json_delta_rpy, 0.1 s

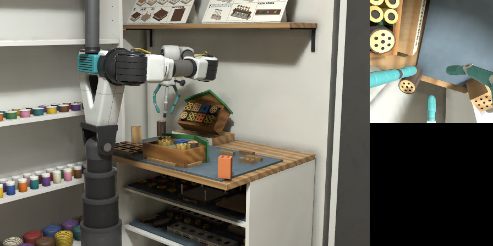R 507 281 983, 6 23 -97, -99 10 -4, 55, tips 0 -34 199, 29 17 200, -30 17 199. Base. Camera -899 -1743 1370, 59 79 -18, 80 -60 0

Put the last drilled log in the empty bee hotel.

{"arm": {"position": {"x": 8.2, "y": 17.2, "z": -6.6}, "rotation": {"roll": 0.7, "pitch": -0.5, "yaw": 0.9}}}
